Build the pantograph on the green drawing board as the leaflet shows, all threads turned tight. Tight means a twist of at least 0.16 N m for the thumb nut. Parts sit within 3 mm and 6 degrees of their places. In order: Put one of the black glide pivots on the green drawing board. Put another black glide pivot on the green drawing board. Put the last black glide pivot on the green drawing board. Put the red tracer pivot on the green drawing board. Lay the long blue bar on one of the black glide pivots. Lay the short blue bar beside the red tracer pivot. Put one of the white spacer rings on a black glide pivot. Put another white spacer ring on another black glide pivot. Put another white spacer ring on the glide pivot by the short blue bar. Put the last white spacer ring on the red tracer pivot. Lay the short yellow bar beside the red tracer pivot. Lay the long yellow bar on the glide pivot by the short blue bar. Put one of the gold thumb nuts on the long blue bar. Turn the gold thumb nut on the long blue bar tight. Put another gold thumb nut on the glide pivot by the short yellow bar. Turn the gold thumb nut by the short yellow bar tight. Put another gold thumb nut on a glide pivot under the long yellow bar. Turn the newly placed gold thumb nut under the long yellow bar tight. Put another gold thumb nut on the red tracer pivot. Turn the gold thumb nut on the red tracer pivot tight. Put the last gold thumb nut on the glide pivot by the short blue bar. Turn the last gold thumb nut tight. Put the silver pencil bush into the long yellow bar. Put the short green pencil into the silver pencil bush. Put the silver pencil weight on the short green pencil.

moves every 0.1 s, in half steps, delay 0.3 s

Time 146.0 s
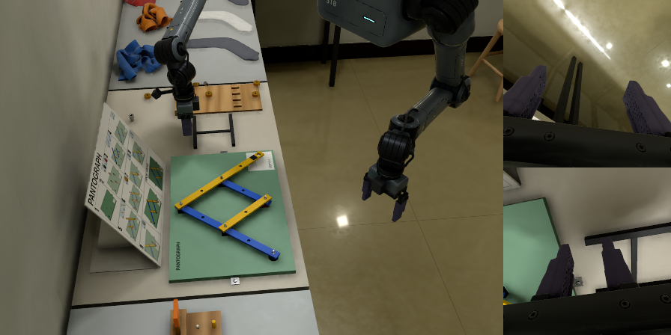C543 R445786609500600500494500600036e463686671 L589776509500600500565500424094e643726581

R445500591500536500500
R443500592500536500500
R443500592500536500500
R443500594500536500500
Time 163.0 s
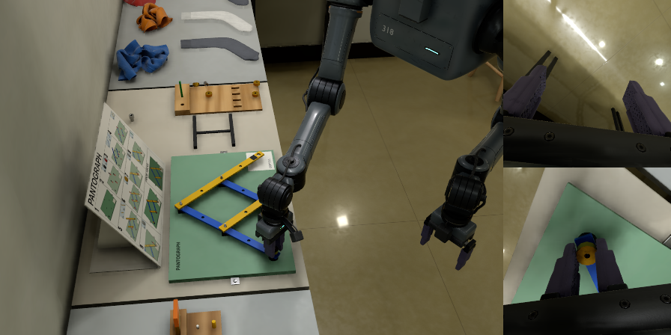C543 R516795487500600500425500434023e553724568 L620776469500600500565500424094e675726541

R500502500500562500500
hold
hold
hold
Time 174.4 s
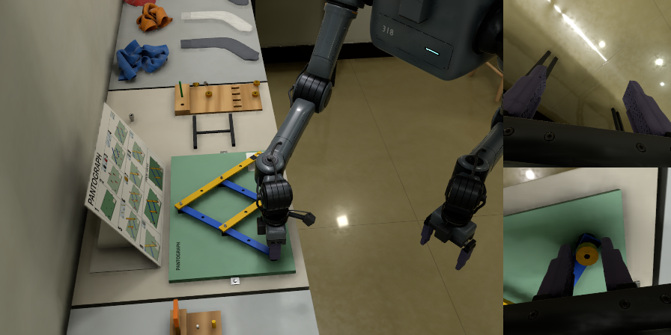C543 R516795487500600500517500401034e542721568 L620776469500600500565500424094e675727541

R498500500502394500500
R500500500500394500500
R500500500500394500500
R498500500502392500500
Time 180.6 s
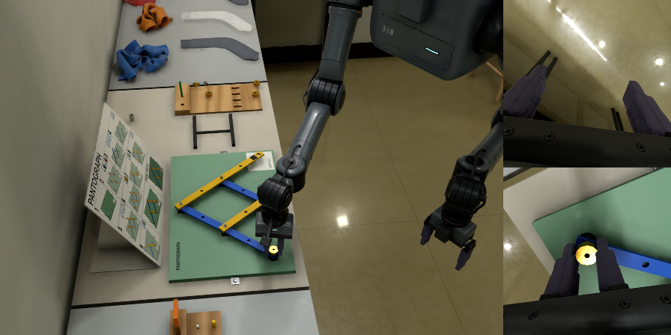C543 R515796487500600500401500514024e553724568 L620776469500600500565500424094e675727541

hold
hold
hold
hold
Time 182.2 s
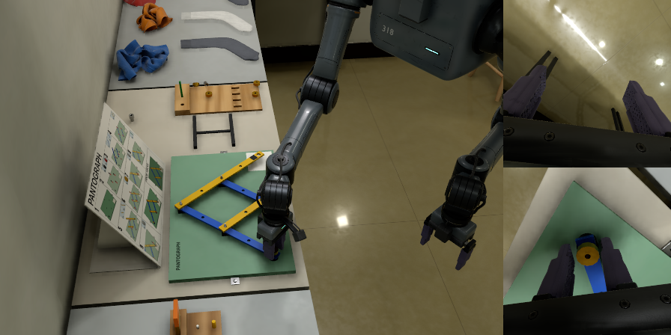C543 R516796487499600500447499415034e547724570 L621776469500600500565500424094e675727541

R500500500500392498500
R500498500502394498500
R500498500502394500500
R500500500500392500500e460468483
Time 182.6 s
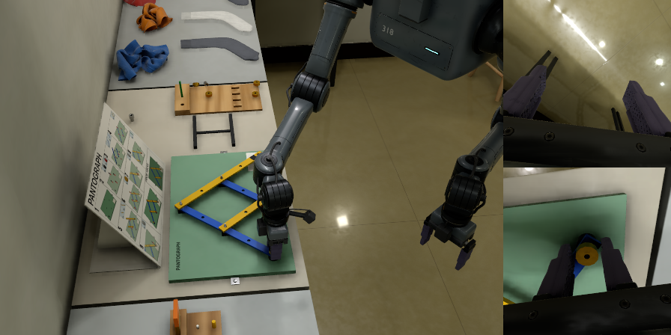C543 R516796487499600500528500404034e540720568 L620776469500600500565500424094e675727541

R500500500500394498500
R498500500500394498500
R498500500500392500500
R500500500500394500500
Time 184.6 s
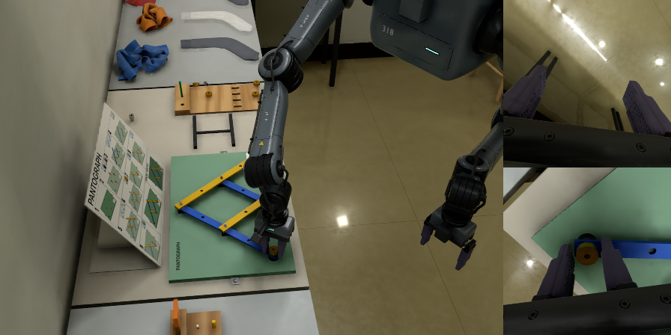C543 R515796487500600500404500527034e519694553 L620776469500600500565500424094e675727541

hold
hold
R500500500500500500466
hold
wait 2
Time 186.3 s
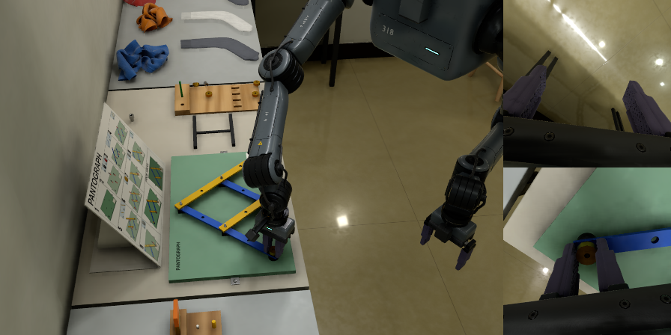C543 R515796487500600500420500560024e520696554 L621776469500600500565500424094e675727541

R500500500500608500500
R500500500500608500500
R500500500500608500500
R500500502500608500500
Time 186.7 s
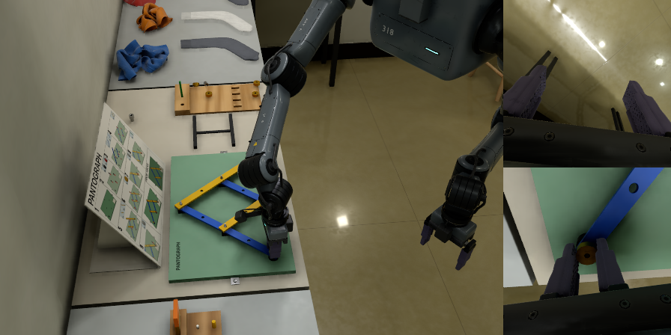C543 R515796487500600500491500600024e522700556 L621776469500600500565500424094e675727541

R500500500498608500500
R500500500500608500500
R500500500500608500500
R500500500500608500500
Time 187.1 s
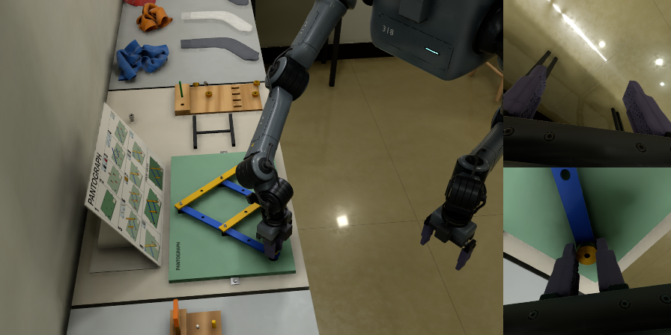C543 R515796487500600500568500573024e524704559 L621776469500600500565500424094e675727541

R500500500500608500500
R500500500498606500500
R500500500500606500500
R500502500500608500500
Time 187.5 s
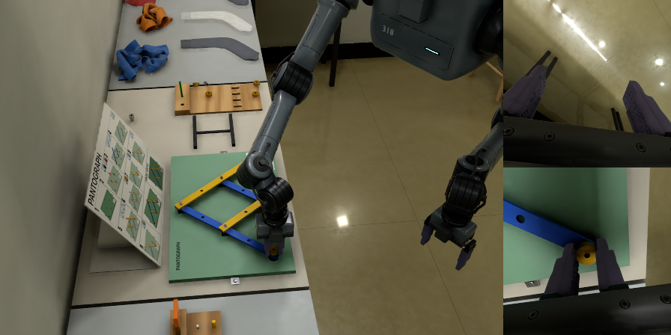C543 R515796487500600500600500498024e528710561 L621776469500600500565500424094e675727541

R500502500500608500500
R500502500500606500500
R500502500500608500500
R500502500500608500500
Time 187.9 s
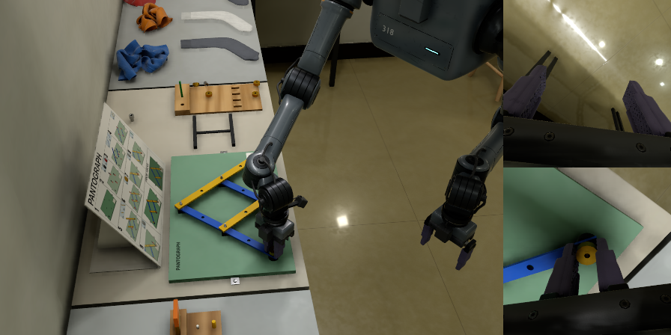C543 R515796487500600500566500425024e535716565 L621776469500600500565500424094e675727541

R500502500500608500500
R500502500500608500500
R500502500500608500500
R500502500500610500500
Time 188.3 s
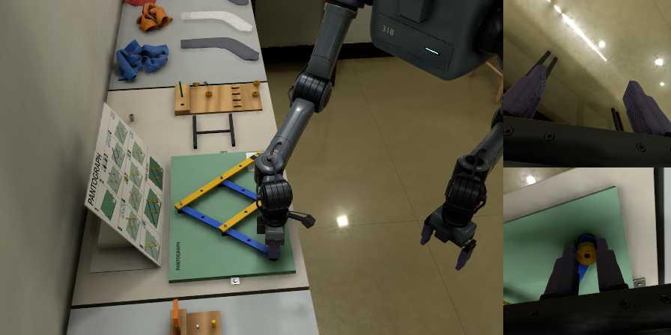C543 R516796487500600500488500401024e543722568 L621776469500600500565500424094e675727541

R502502498500610502500
R502502498500608502500
R500500498500608500500e511498493
R500500500500584500500
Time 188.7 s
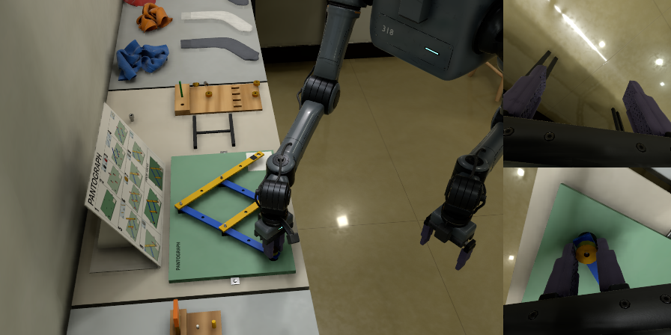C543 R515796487501600500418501442024e550724569 L620776469500600500565500424094e675727541

R500500498500540502500
R500500498
R500500498500500500500
hold
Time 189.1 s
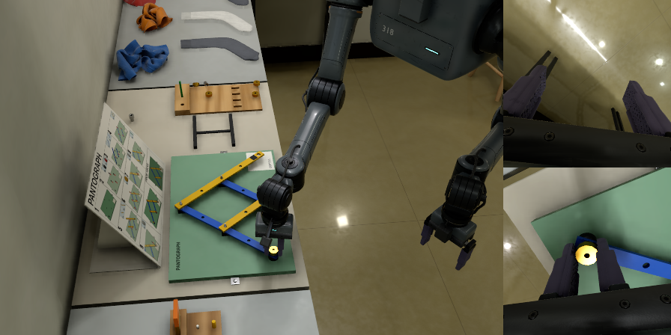C543 R515796487500600500401500514024e553724568 L620776469500600500565500424094e675727541

R500500498500514500500
R500500500500538500500e498500502
R500500500500534500500
R500500502500518500500
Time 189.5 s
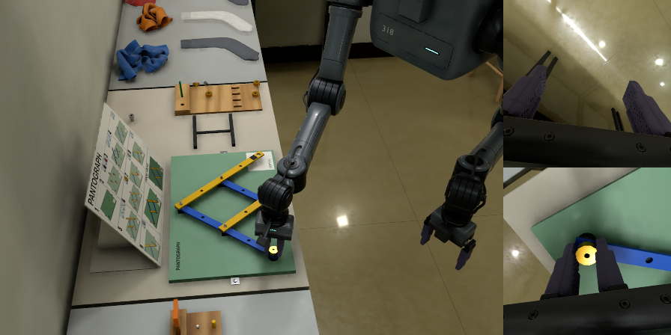C543 R515796487500600500402500519023e553724568 L620776469500600500565500424094e675727541

hold
R500500500
hold
R500500500500504500512
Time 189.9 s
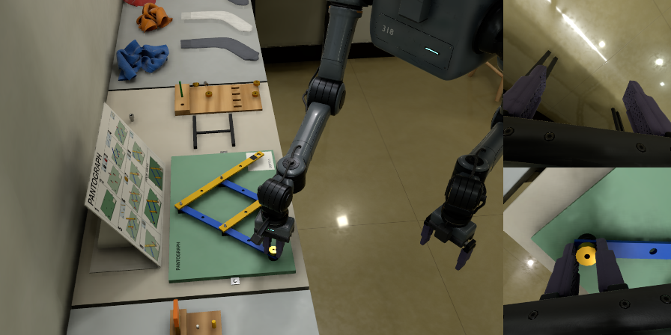C543 R515796487500600500407500536024e553724568 L620776469500600500565500424094e675726541

hold
hold
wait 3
R500486500500500500500
R500462502
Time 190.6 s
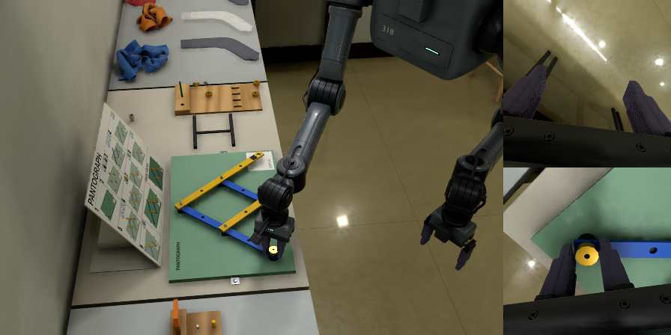C543 R515796487500600500407500537036e553724568 L620776469500600500565500424094e675726541

R492454521498490500500
R479464557496472502500
R470482588495458505500
R468494601495452505500
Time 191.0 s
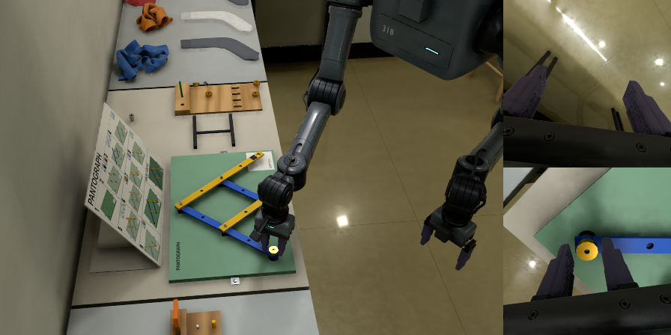C543 R515792487500600500407500538036e553724569 L621776469500600500565500424094e675726541

R468500603497450506500
R470502600497450508500
R472502602499450508500
R474500604501452508500
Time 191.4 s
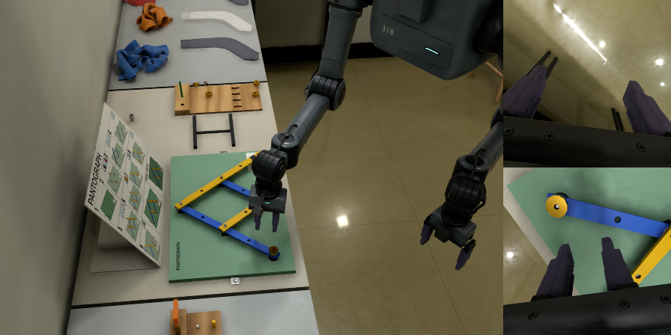C543 R510787504498600496401498510036e556731585 L620776470500600500565500424094e675727541

R476500604501452508500
R478502603503452508500
R480502601503452510500
R480500603505452509500
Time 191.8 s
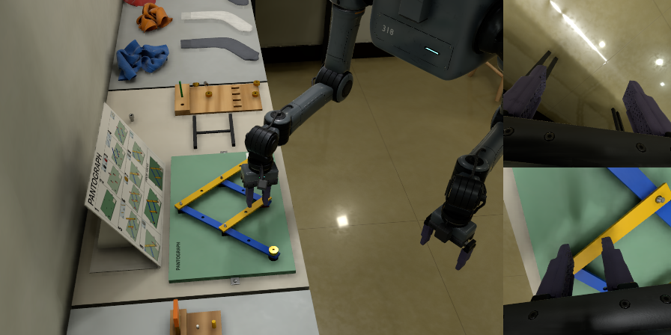C543 R503787527493599492404491472036e563735602 L620776469500600500565500424094e675727541

R483500605507452509500e548496530
R484500605509452509500e547494522
R486500604509452507500e542494511
R486500604511452507500e536494502
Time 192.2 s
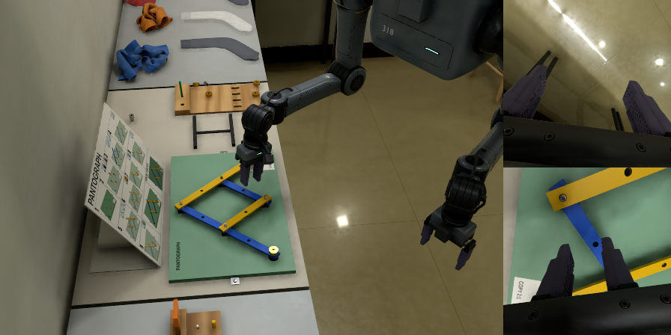C543 R499787550489599491422486439036e574735611 L620776469500600500565500424094e675726541

R491502606513454506500
R491500608513454506500
R493500606513454505500
R495500605514452502500
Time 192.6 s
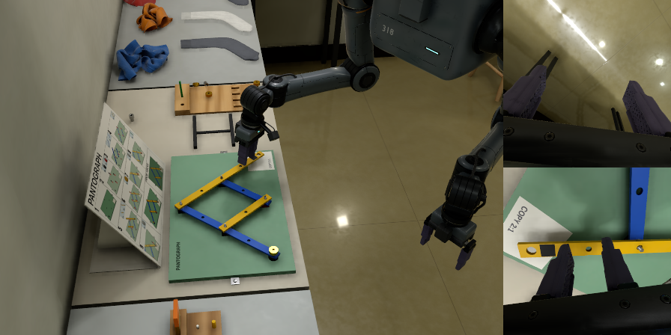C543 R495787574486599493451487414036e585734613 L621776469500600500565500424094e675727541

R497500607516452500500
R497500607516454498500e472506469
R501500609514454496500e458508467
R501498607514454496500e452506472
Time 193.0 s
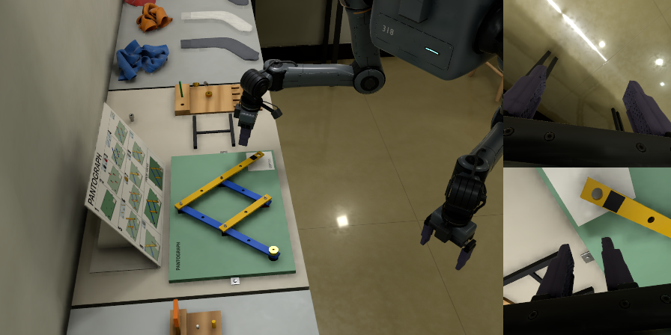C543 R494787598484599497486495401036e589733608 L621776469500600500565500424094e675727541

R505500606511454495500e447506478
R507500608511454493500e446504484
R507498606511454493500e447504496
R509498606509456493500e446504507
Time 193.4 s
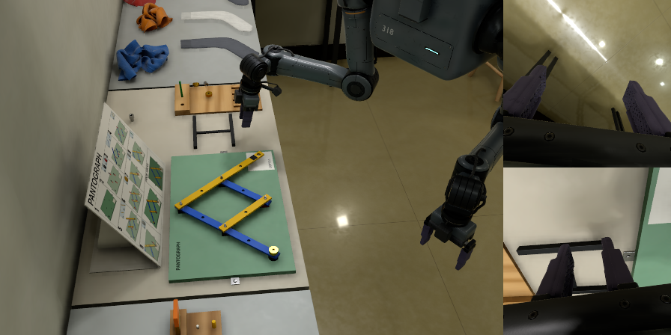C543 R494787622486599502523506403036e581734601 L620776469500600500565500424094e675727541

R511498607507456491500e444502519
R511498607505454491500e446500533
R511498607505454491500e451498546
R513498607503454492500e455496558
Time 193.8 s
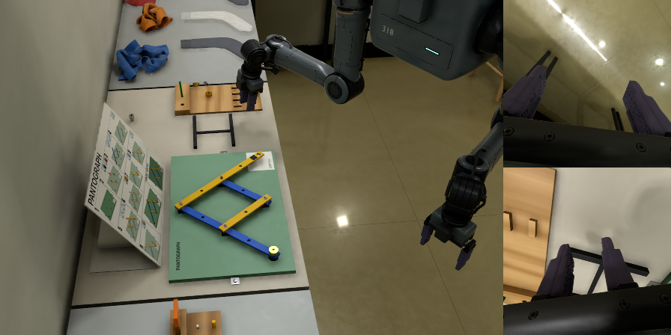C543 R496787645489599505556510417036e568735598 L620776469500600500565500424094e675727541

R517498607501456492500e460494565
R517498605499456492500e467490575
R518502603499456492500e480488583
R520508598497456494500e497484591
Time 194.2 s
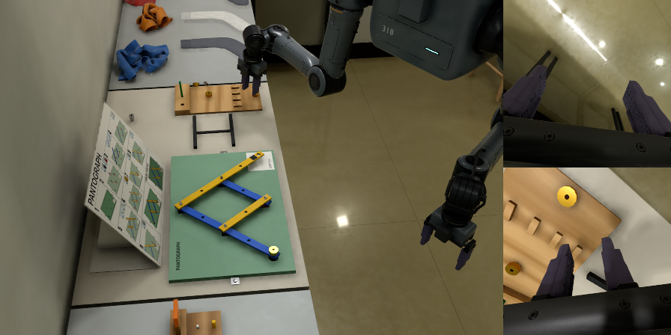C543 R499787669494600504582507443036e556734607 L620776469500600500565500424094e675727541

R518520580498466496500e513482587
R510530549500480498500
R507530521500490500500
R503516506500496500500
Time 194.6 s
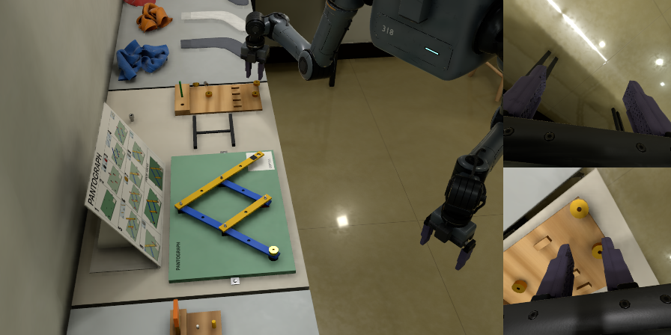C543 R503788692499600501596501473036e551732626 L620776469500600500565500424094e675727541

hold
hold
hold
hold
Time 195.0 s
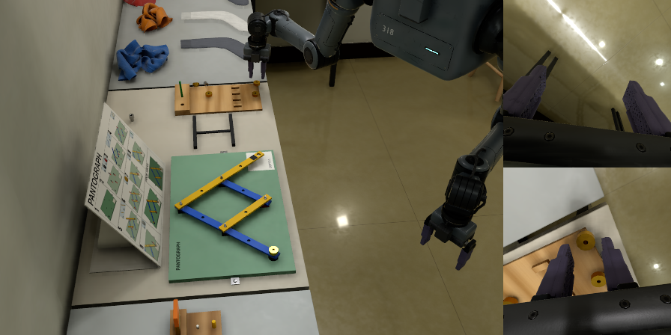C543 R505793699500600500599500484036e556729636 L621776469500600500565500424094e675727541

R498522500
R496540500500498500500
R500538500
R500528500
